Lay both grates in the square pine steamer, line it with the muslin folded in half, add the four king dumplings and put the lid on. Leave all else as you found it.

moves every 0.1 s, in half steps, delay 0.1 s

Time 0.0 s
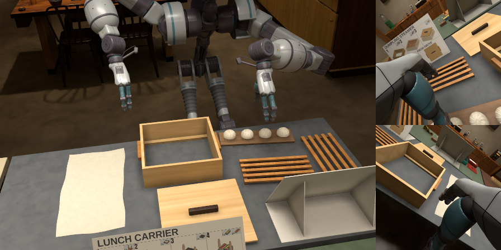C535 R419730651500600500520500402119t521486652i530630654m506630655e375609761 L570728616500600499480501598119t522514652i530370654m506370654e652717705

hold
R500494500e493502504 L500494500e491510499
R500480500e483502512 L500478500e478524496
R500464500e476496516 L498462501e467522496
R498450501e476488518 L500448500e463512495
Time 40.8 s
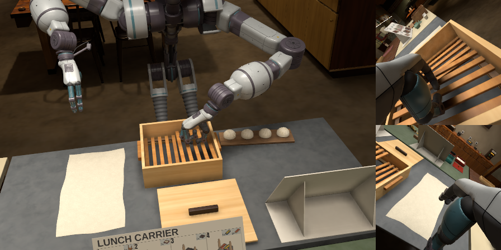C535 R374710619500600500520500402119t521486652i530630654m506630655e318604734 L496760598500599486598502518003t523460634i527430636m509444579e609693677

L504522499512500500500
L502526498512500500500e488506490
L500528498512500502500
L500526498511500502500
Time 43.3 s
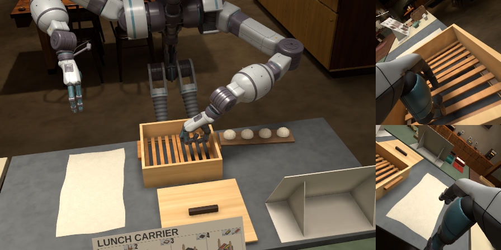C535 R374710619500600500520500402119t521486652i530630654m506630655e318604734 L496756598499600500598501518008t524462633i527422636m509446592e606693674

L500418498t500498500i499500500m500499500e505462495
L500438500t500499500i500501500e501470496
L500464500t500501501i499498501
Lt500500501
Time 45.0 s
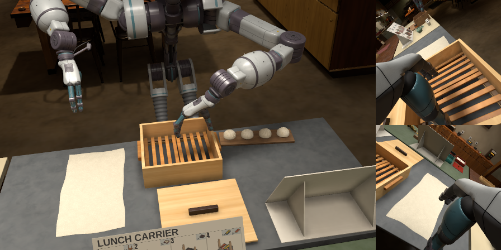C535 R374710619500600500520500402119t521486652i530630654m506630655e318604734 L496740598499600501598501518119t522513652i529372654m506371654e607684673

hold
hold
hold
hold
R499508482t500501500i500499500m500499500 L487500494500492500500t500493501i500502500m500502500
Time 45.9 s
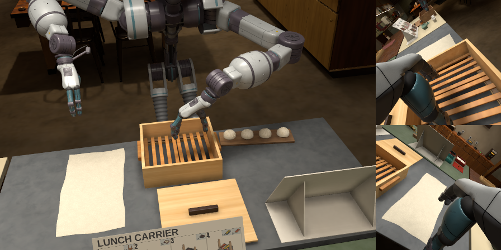C535 R374713612500600500520500402115t521490653i530625655m506626654e316609727 L491739596498600501596501528108t522505653i529379656m506375655e604683670

R490540406t500511500i500490500m500489500 L429500463500464498500t499489500i500506499m500511500
R493536410t500511500i500490500m500489500 L432498467498464500500t500489500i500508500m500511500
R494534416t500511500i500490500m500489500 L436498468498466500500t500493500i500510500m500511500
R495528432t500511500i500489500m500489500e488582449 L447498474498474500500t500495500i500511500m500511500e459488470
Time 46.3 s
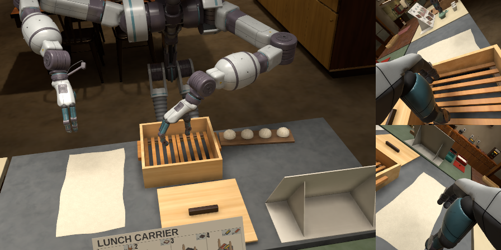C535 R372722592500600501521501402088t522504653i530612655m506612654e310628710 L476740588499600501586500551083t521491653i530387655m506388654e594680662

R496522450t500501500i500501500m500499500e492562465 L461500482498482500500t500496500i500510500m500505500e470488479
R500514462498498500500t500508500i500497500m500498500e492562477 L471498487498484500500i500504500m500505500
R501514467t499500500m500498500e494560479 L476500490498486500500t500501500i500499500m500501500
R496514466t500504500m500495500e502532475 L476498488498486500500t500496500i500502500m500503500
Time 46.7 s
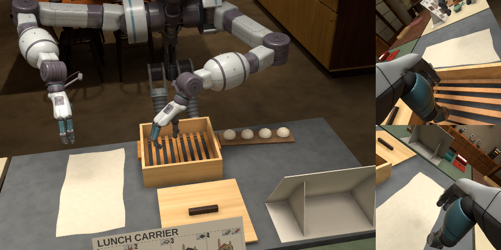C535 R371727581500600501521501402074t522512653i530607655m506606654e308644702 L467740583499600501576500564066t522485653i530399655m506398655e586678656

R494516464i500496500m500496500 L471502487500486500500t500499500i500502500m500501500
R494520454t501509500i500495500 L464502482500484500500t500497500
R497524446t500501500i500499500 L460502478500480500500t500501500
R496528440t500501500i500499500m500499500 L456500477498476500500
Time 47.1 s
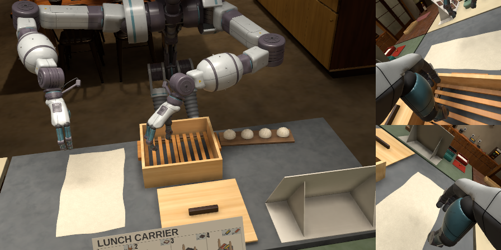C535 R370730573500600501522501402063t522516653i530601655m506601655e311643694 L460740580499600501569500573063t522483653i530400655m506400655e580678653

R495540436t500497500 L447500474498472498500
R493554432t500498500 L438500470500470498500e426498468
R492572439 L430500467500466498500e416494467
R493586448 L427500463498464498500e408496469
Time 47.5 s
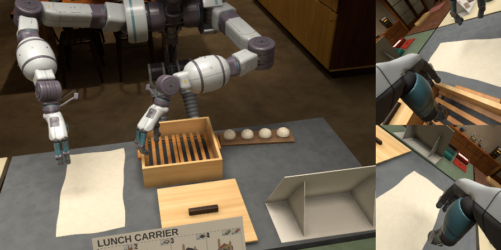C535 R369739559500600501522501402062t522517653i530600655m506600655e321636678 L449740575499600501553500585064t522484653i530400655m506400655e567678647

R496590466 L425498464498464500500e402498472
R497588482 L425500464500462500500e397500477
R497574494 L425504464498462498500e389502480
R498554498 L425514464498462498500e384506485
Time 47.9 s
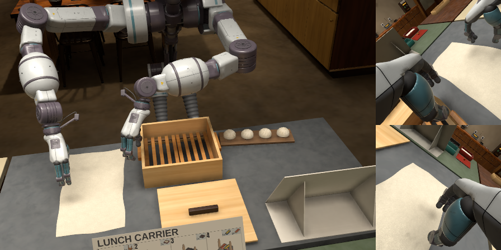C535 R368758551500600501522501402063t522516653i530600655m506600655e329640665 L434740567499600501528499596064t522484653i530400655m506400655e547678641

R498532500 L428534467498464498500e385518493
L434558468498468498500e387538503
L451578476498476498500e409570511
R500498500500498500500 L472588488498486500500
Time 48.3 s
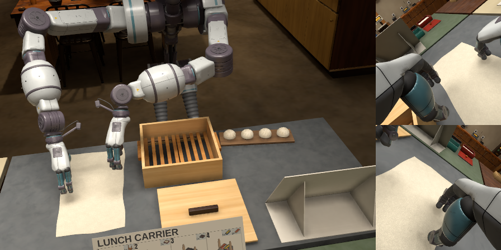C535 R368766551500600500522500402063t522516653i530600655m506600655e331642661 L418747559499600501502499600064t522484653i530400655m506400655e522682639

L491580495498494500500
L500558498
L500534500
L498514502
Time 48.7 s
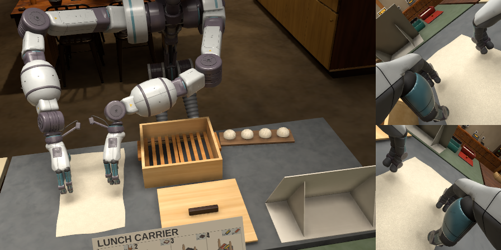C535 R368765551500600500523500403063t522516653i530600655m506600655e331643661 L415762557500600500495500600064t522484653i530400655m506400655e514694642

hold
hold
hold
R500510500 L502512500
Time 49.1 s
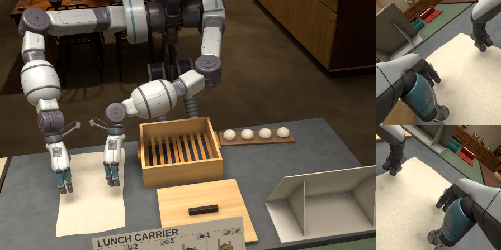C535 R368765551500600500523500403063t522516653i530600655m506600655e331643661 L414764557499600500495500600064t522484653i530400655m506400655e513695642

R500526500 L502526498
R500538500500502500500 L500536498
R500538498 L500536498500500498500
R500528500 L500528500
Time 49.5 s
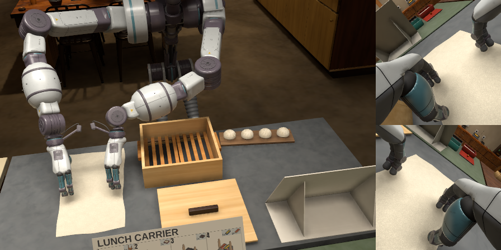C535 R368770551500600500522500402063t522516653i530600655m506600655e332644659 L415769557500600500495500600064t522484653i530400655m506400655e513698643

R500514500 L500516500
R498510502 L500508500
R498506502i500501500 L500506500
Rt500499500i501501500 Lm500501500
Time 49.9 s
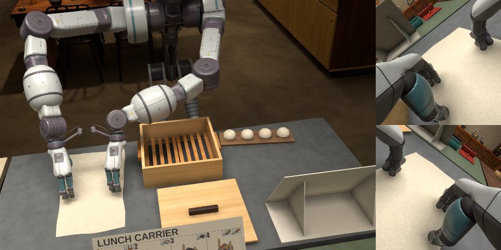C535 R368772551500600499522499402062t521517653i529599655m506600654e333645658 L415772557500600499495501600064t522484653i530400655m506399654e511700644

hold
hold
Rt500502500i500498500m500498500 Lt500498500i500502500m500502501
Rt500505500i500494500m500494500 Lt500494500i500506500m500505501
Rt500509500i500491500m500491500 Lt500491500i500509500m500509500
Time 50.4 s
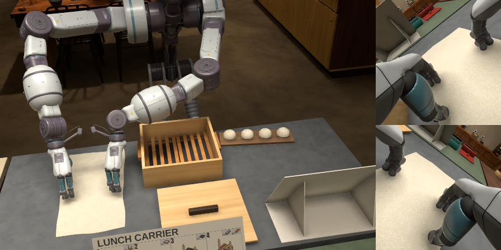C535 R368772551500600500521499402061t521517653i530599655m506600654e333645658 L415772557500600499495501600063t522484653i530401655m506400654e512700643

Rt500512500i500489500m500488500 L500504500t500489500i500511500m500507500
Rt500511500i500488500m500501500 L500504500t500489500i500511500m500499500
R498506502t500510500i500488500 Lt500490500i500512500
Rt500510500i500487500 Lt500490500i500512500m500497500
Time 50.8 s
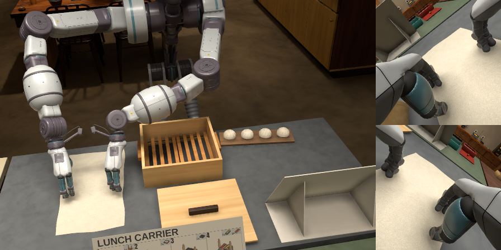C535 R368772550500600500522500402043t521527654i530589655m506594655e333645658 L415772557500600499495501600045t522473653i530412655m506403655e512700643

R498506502t500510500i500499499 Lt500490500i500503499
R496506503t500500499i500495499m500498500 L500504502t500501500i500505499m500502500
Rt501509497i500488497m500492499 Lt500492498i500511497m500507499
Rt501518494i500481495m500489498 Lt501484494i500519495m500511498
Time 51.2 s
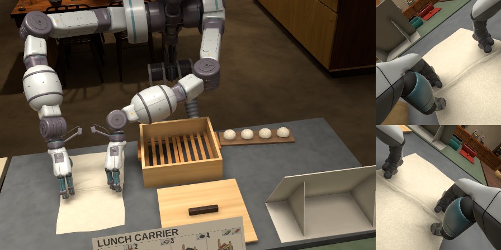C535 R368772551500600500522500402035t522535653i530585655m506597655e333645658 L415772557500600499495501600036t522465653i530416655m506401655e512700643

R498504502t502524493i499479494m500489498 Lt502476492i499520494m500511498
Rm500493498 Li499514495m500508498
R500500500t501511496i500491497m500494499 Lt501489496i500509497m500505499
R500502500t501511496i500490497m500495499 L500500500t502488496i500510497m500503500
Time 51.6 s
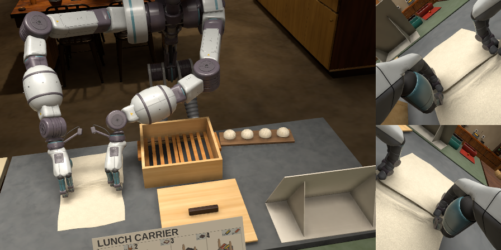C535 R368773551500600500522500402006t523550649i529569652m506585652e333645658 L415772557500600500495500600008t522451649i529431651m506414652e512700643

R500504500t501512496i500489497 L500502500i500511497m500503500
R500506500t501512496i499488497m500497500 L500504500t502487496i499512496m500503500
Rt501513495i499487496m500497500 L500506498t502486495i500513496m500503500
R498504500t501513496 Lt502485495i500514496m500503500
